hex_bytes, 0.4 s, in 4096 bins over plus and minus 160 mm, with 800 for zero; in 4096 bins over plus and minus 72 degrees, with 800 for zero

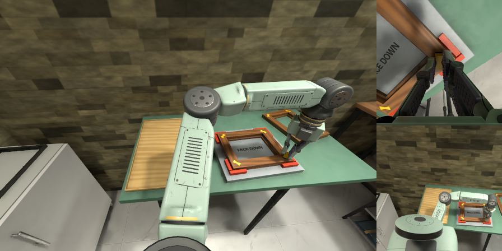R 392 416 358, -1 100 0, 81 0 -59, 12. Base. Camera 489, 0 62 78, 100 0 0

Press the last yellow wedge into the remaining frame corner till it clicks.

7FE805882800800800F10800800800
